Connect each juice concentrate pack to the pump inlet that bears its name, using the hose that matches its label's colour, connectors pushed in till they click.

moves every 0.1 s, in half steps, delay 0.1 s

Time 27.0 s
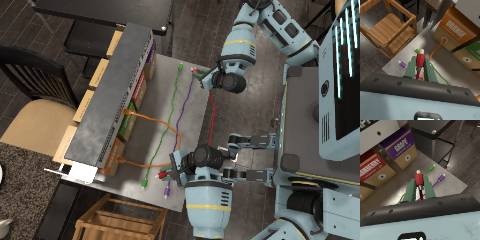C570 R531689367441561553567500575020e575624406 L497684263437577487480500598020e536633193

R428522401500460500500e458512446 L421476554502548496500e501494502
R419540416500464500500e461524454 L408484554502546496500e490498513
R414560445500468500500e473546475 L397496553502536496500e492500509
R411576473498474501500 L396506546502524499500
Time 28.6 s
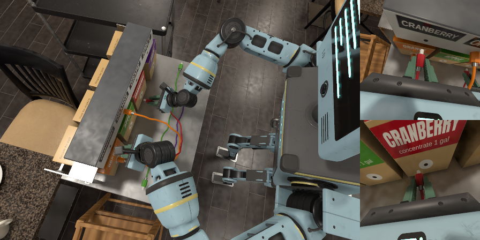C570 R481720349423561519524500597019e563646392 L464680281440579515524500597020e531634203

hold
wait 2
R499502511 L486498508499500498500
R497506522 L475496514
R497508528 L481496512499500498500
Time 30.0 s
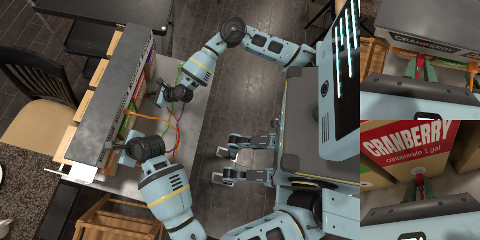C570 R477721356424562520525499597019e563647393 L457680284441580515524500597020e529634210

hold
hold
R486500501 L486502501
R478500504 L478502504501500502500
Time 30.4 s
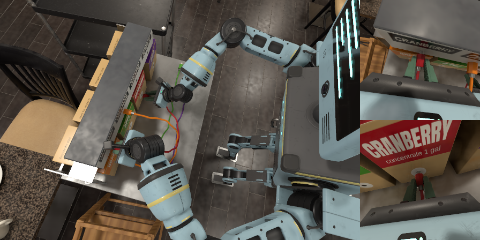C570 R477721356424561520526500597019e563648393 L457680284441580515524500597020e529634210

R475500504500498503500e495498491 L474502505
R471498505501498504500 L471502505501500504500
R471498505 L471502505
hold
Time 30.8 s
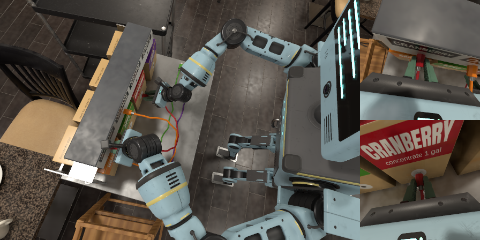C570 R475721356424562520525500597020e563647392 L455680284441580515524500597020e528635212

hold
hold
R472500504502498509500
R471502505501498512500
R471502505502498509500
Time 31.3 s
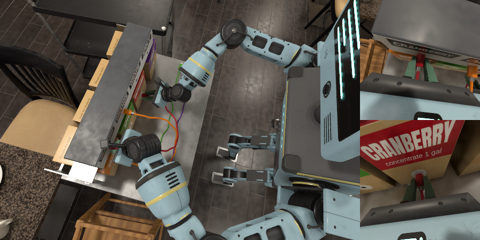C570 R475721356423560521525499597020e563648392 L455680284441580515525500597020e528635212

hold
hold
R474502505
hold
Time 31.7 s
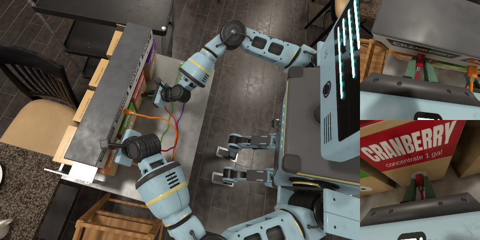C570 R474721357422559521525499597020e563648392 L455680284441580515525500597020e528635212

R477502506
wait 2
R491502502 L493502501
R503500498500500503500 L503502498501500502500
R506500498 L508500497
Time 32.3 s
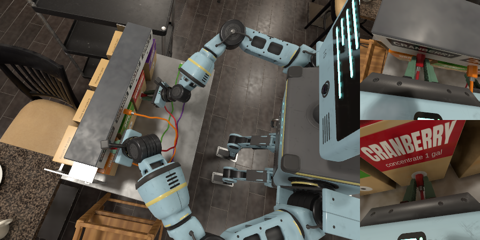C570 R474721357421558520525500597020e563648392 L455680284441579515525500597020e528635211

R505500496500500500500
hold
hold
L502498499500500500500 B500500500
hold
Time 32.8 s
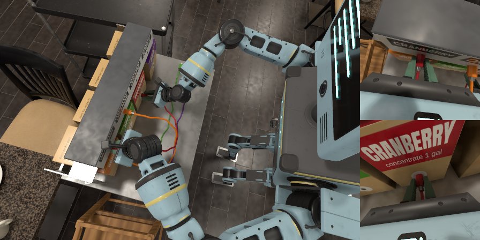C570 R474721357421558521525500597020e563649393 L455680284441579515525500597020e529635210

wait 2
R506500498500498500520 L502498499500500500520
hold
R503500498500500500500
R500500500
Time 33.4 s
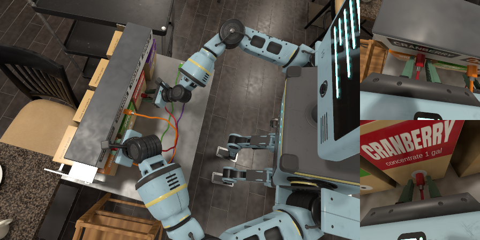C570 R475721356421558520525500597040e563648393 L455680284441579515525500597036e529635210

R500500500
R513486497 L513490497
R529468495500500497500 L532472493500498503500
R556450504499510496500 L561458480501492507500
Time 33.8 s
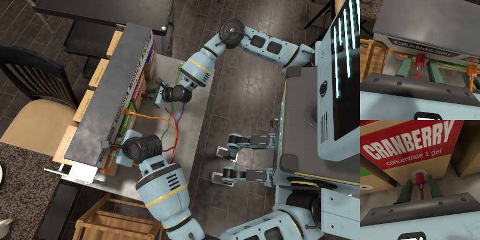C570 R476721356421558520525500597040e563648394 L456679284441579515525500597040e529634209

R579442517496522495500e520452532 L585456469501482512500
R582452537498536497500e518460526 L592474458500468510500
R572470556499548496500e511476514 L590502453499456508500
R559488566498552497500e506492508 L580524450498450507500
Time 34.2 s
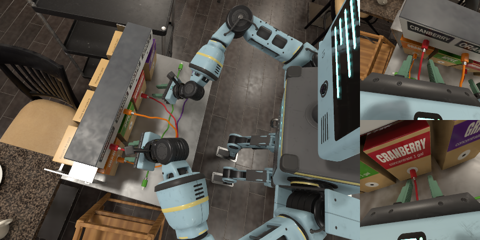C570 R492709361428561534543500590040e568638401 L475671276433574505507500600040e534630200

R551496569499554498500 L573534450497448505500
R549500569500554500500 L571540452498448504500
R549502569500554500500 L570542453498448504500e489508521
R549502569499554498500 L562544456497448505500e487502528
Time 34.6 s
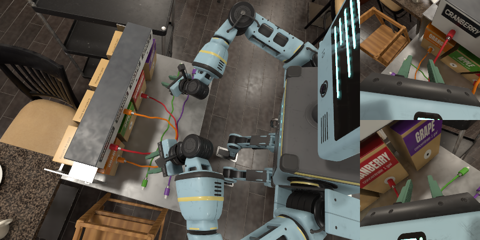C570 R502707374444562555571501571040e569639403 L489677267432571482475501597040e533631201

R547500567499552498500 L552548459495448504500e485490540
R547502567500552497500 L537554463497448502500e486486547
R548504564500552497500 L524558466497448502500e485490550
R544510562500552500500 L506566472497448502500e484500558
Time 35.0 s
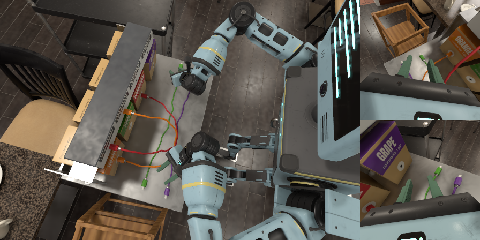C570 R514708390474563573594500533040e571642406 L501689257444568453436500577040e530629210

R539520563500552500500 L486572478497448502500e483514556
R525542561500550500500 L462578484498452501500
R509564557499546498500 L444586490498456501500
R496562541500532500500 L431586496497464500500
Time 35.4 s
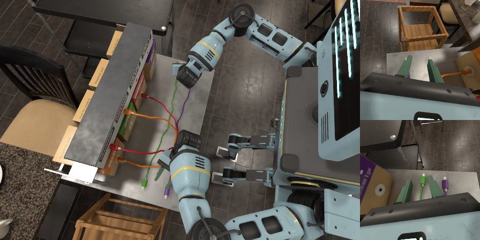C570 R521712402500563578600500500040e572646408 L497703253461567436415500552040e527633219

R489546521500516500500 L422580500500474500500
R492526509 L434560503500484500500
L454538503500492500500
R500500500 L477518503
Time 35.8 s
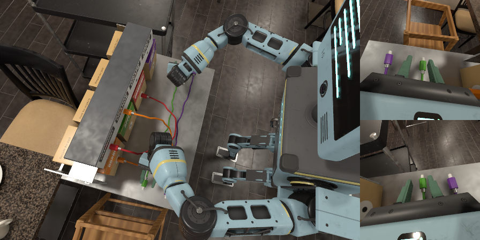C570 R519723408512563577599500484040e570654404 L481720253477566428405501531040e524649232

hold
hold
R504508502 L492506503501502502500
R508516504500502500500 L488516507504504502500
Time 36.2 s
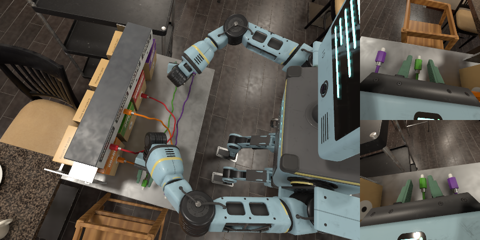C570 R519723408512563577599500485040e570654405 L479722253477566428405501531040e524649233

R505526503 L492528506
R500534500 L498534501
R499532498 L500532500
R500522500 L500522500
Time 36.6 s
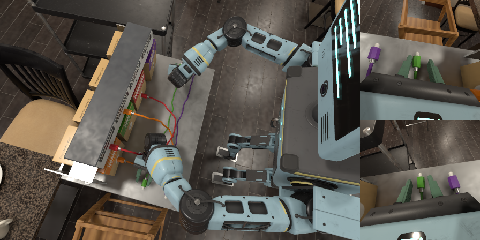C570 R520728409513563577599500484040e570657404 L478727254475567430406499533040e525653234

R500512500 L500512500
L500504500
hold
R500504500498500501460 L500504500499500498460
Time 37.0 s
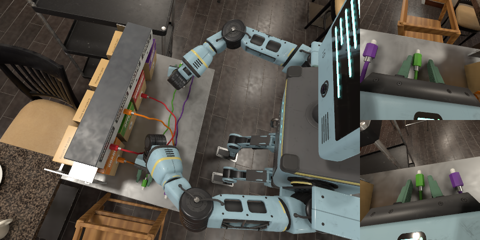C570 R520731409513563577599500484040e570659403 L478730254475567430406499533040e525654235

hold
hold
hold
hold
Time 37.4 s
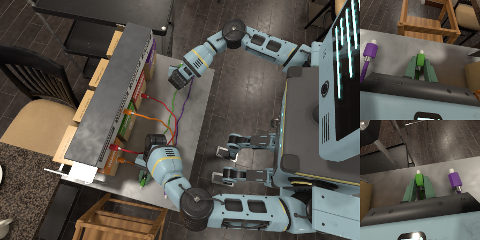C570 R521731408513563577599500484020e570659403 L478730254475567430406499533020e525655235

hold
R506478498 L506478498
R515450493e509462521 L515450496500502500500
R528416483500492500500 L539424492501504502500e498438458
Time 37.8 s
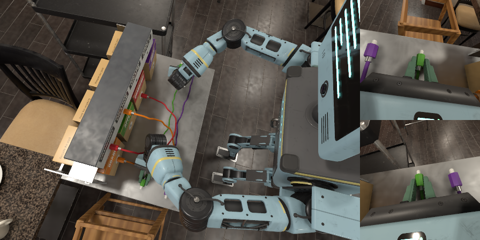C570 R521728408512563577599500484020e571655406 L479727254475567430406500533020e524651232

R539402475502482499500 L569418487500506500500e502434448
R543402467500470500500e531424537 L577418488499520498500e509432440
R543414461500458500500e532420531 L572422495499536498500
R541426458502452499500e531430524 L558428500499546498500
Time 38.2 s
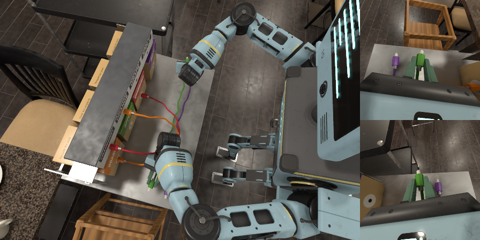C570 R529708402498563577600501502020e578639414 L492710252466567434411499545020e526637220

R538440458500450497500e534450524 L549438505499550498500
R523444462502450499500e533454523 L538442513502552499500
R514454463502448499500 L534454521502552499500
R497454464500448500500 L527458535504550502500
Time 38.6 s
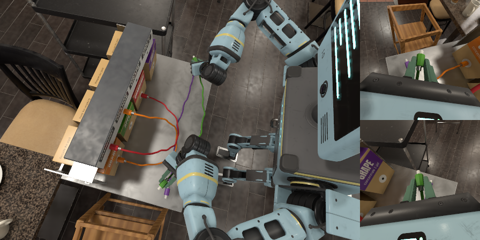C570 R536696394473563573594500534020e583631417 L502698253447567449430499571020e529628212

R483458468500450500500 L523466548508550504500
R466460473500450500500 L515474567512550503500e510480490
R452462477500448500500 L507482583515548503500e504484502
R435466482500448500500 L499494600521546504500e497498512
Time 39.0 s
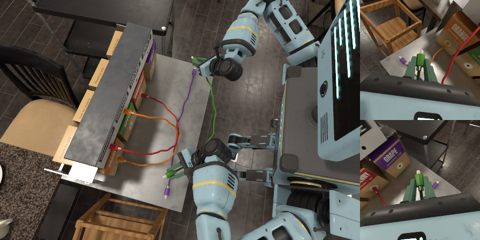C570 R532687387448563558574500567020e591625422 L507690264430568476462493592020e532623207

R419470487500448500500 L489508610524546504500e491514515
R400472492500450500500 L475526611527544505500e486534511
R388480496500454500500 L463546605530540502500e484550505
R381490504500464503500 L448564586530534499500
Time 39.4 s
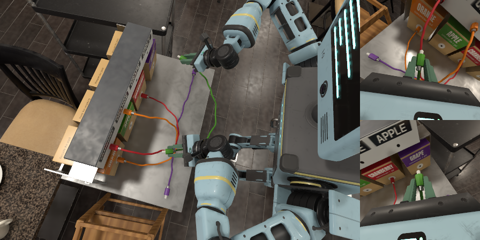C570 R512679384429563532540499592020e597623425 L504693289426565516498475597020e530628211

R386502510498476501500 L436578568527526499500
R413504512498486501500 L429580555526520497500e491576505
R445506510 L425582551523516497500e491566512
R475504507 L419574548517514499500e491560527
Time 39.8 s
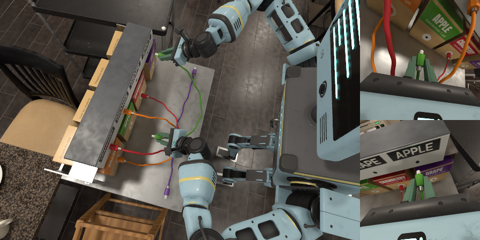C570 R491679386425563519525500597020e591625422 L490708304432561541515456589020e527643213

R492502503500500500500 L417562547512512499500e491554540
L433538537e496542531
R500502500 L454524523502504499500e499534521
L476512508
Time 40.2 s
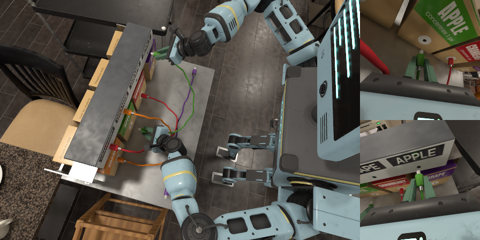C570 R489680386425563519525500597020e590625421 L476719313436558550521450584020e526651219

hold
hold
hold
L498500501
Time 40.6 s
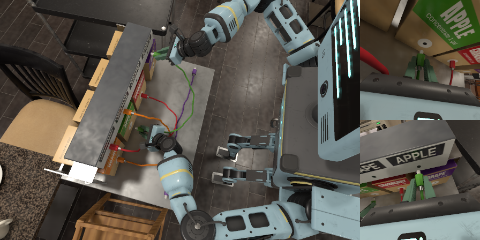C570 R489680386425563519525500597020e590625421 L473720314436558551522450584020e526653220

hold
hold
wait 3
R492504503 L488498507
R487510505 L479494512502500499500
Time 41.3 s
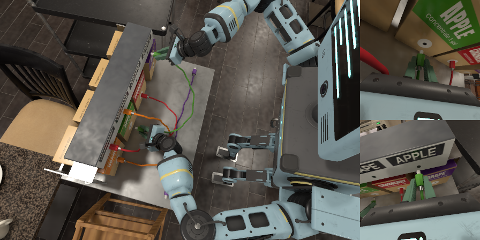C570 R489680386425563519525500597020e590626421 L472720314436558551521450584020e526653221

R485508507 L477496510
R487502505 L482498506
R487498503 L487500503
R487500503 L487500503
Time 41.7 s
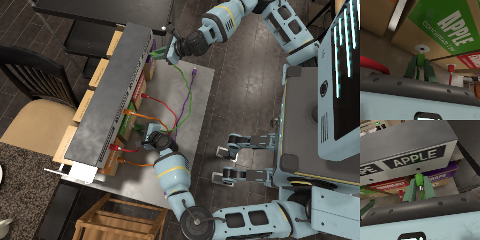C570 R486681387425563519525500597020e588627420 L468719316437558551521450584020e525653223

R485500504 L487500503
R487500503 L485500504
R488498501
hold
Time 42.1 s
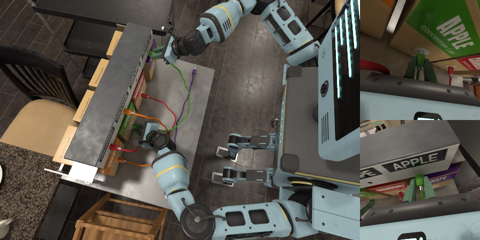C570 R484681388425563519525500597020e587627420 L466719317437558551521449584020e525653224

hold
hold
R487498503 L484500502500500503500
R478500504500498503500 L475500504e498498514
R474500505 L474500505500498503500e498498514
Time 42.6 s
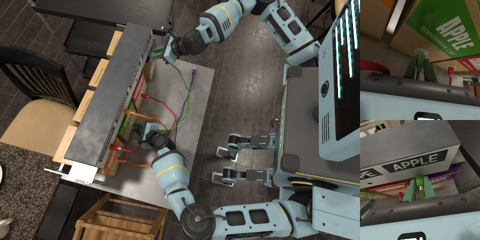C570 R483681388425564519525500597020e586627419 L465719317437558551522450584020e525653225

R471500505501500504500e489498489 L471500505e498502514
R471500505 L471500505502498503500e499504511
hold
hold
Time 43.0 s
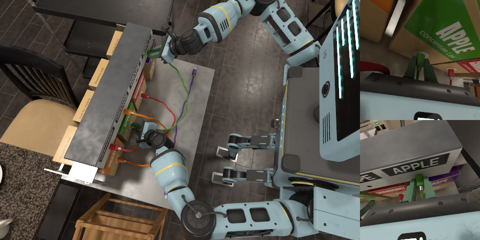C570 R482681389425564520525500597020e585626418 L464720317437558551521449584020e525653227

R493498501500498503500 L493500501500500503500
R503498498 L503500498500500500500
R506498498 L506500495500500500500
R505498496500500500500
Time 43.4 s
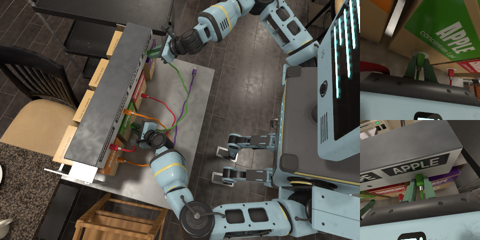C570 R482681389425563519525500597020e586626419 L464720317437558551521450584020e525652226

hold
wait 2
L502498499500500500500
hold
hold
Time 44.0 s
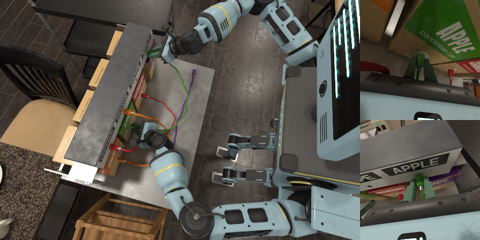C570 R482681389425563519525500597020e586626419 L464720317436558551522449583020e525653225

hold
L502498499
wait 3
R505498496500498500520 L502498499500500500520
hold
hold
L500500500
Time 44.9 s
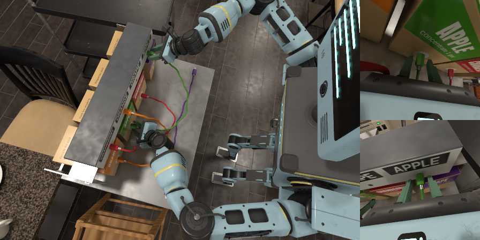C570 R483681388425563519524500597040e586626419 L464719317436558551522449584040e525653225

hold
R510490500 L512496493
R525474496 L534484481
R554460491500506500500 L560468466496496501500e505472455
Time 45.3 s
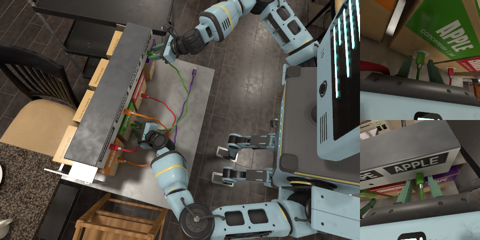C570 R485679388425563519524500597040e588625420 L467718315436558551522449584040e525652222

R584456487499516498500 L584454455488492501500e507454451
R602470491498530497500 L595442449481490502500e508442461
R609500496498542497500 L596438448474486503500e506434482
R602522501498548497500 L591436441468480502500e506428498
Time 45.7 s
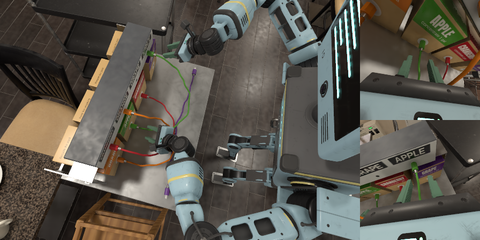C570 R506673386431564533543501590040e595621423 L487706305432562539516461591040e527641213

R593534506496552495500 L587434432464474503500e506428511
R589542507498554494500 L573440418464466500500e507436515
R586544506498554494500 L554448404469458499500
R581550510499552496500e468512482 L535460392473452495500e513458497
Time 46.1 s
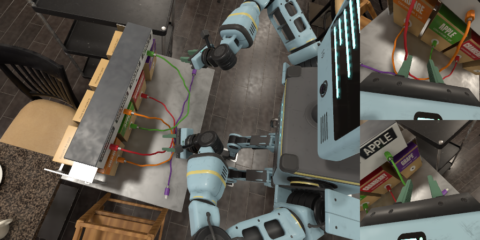C570 R525681388449567555574501567040e591621421 L502693288426567506493483598040e529628214

R575554512500552497500e468520482 L516472388479446493500e510470487
R568562518500554497500e468532485 L506484391483444495500e508486484
R556568522500554497500e467542487 L504498398486444495500e505500483
R543580530502552499500e470552488 L505516409489444496500e500510490
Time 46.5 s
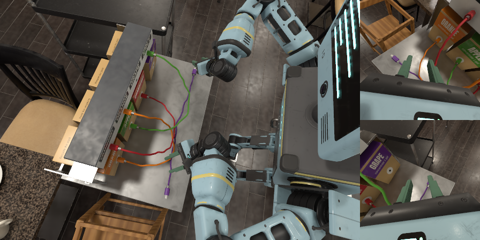C570 R540693391475567570594500534040e585628418 L505690265434568470455495589040e531624210

R530592535503552500500e473560491 L508532423490444497500
R510600538503546500500e474566490 L511556436492444499500
R488604537503538500500e474568483 L512578450494444502500
R479588529502526499500 L499596463497450502500
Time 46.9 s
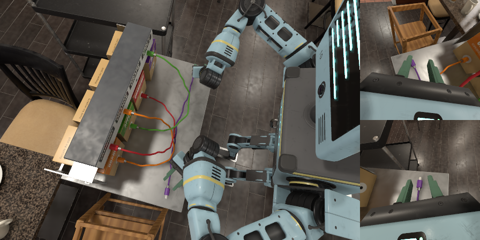C570 R542714399500565576600500500040e579641415 L507701250453567442422500563040e528632212

R481562518500514500500 L482612471498456501500
R486532508 L478598479498468501500
R494510502 L480564490498482501500
L486532498
